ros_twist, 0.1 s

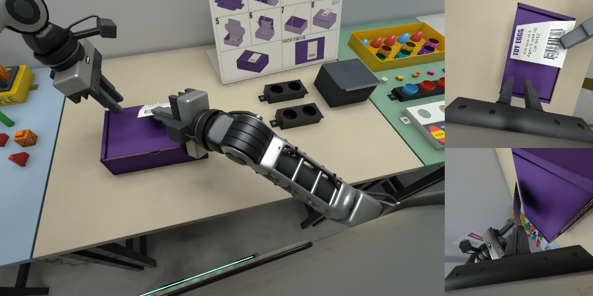R 429 12 142, 75 58 -32, -42 4 -91, 0. L 499 100 131, 1 -26 -97, -100 8 -3, 23. Base. Head -17 57. Camera 107 -20 477, 52 -16 -84, -30 -96 0

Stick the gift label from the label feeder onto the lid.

right_twist: {linear: {x: -0.039, y: 0.007, z: -0.074}, angular: {x: 0.00, y: 0.00, z: 0.00}}
right_gripper: {position: 0.000}
left_twist: {linear: {x: 0.004, y: -0.173, z: -0.046}, angular: {x: 0.00, y: 0.00, z: 0.00}}
left_gripper: {position: 0.015}
cmd_vel: {linear: {x: 0.000, y: 0.000}, angular: {z: 0.00}}
head: {pan: 0.00, tilt: 0.00}
